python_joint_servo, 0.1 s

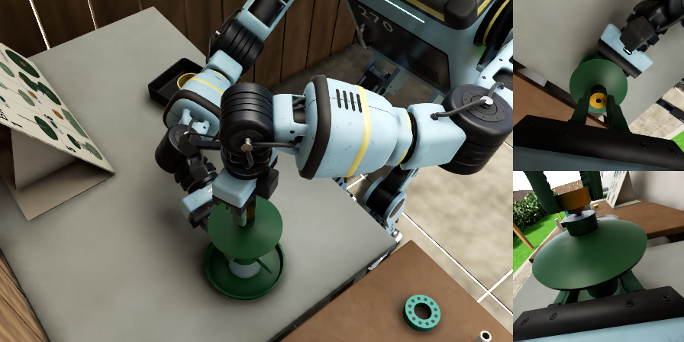R joints 87 -1 -41 50 -84 59 -70, 647 120 85, 7 95 -31, 100 -7 0, 59. L joints 129 14 -86 56 93 -99 151, 647 120 193, 0 0 -100, -95 -31 0, 28. Torso joints 336. Camera 948 444 889, -42 -42 -80, -73 68 2
right.servo_j([1.524, -0.021, -0.721, 0.881, -1.459, 1.030, -1.214])
right.gripper.move(0.059)
left.servo_j([2.259, 0.242, -1.505, 0.975, 1.622, -1.723, 2.631])
left.gripper.move(0.028)
torso.move(0.336)

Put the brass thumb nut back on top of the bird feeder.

right.servo_j([1.523, -0.023, -0.719, 0.875, -1.457, 1.030, -1.220])
right.gripper.move(0.044)
left.servo_j([2.247, 0.245, -1.496, 0.982, 1.611, -1.721, 2.199])
left.gripper.move(0.000)
torso.move(0.337)
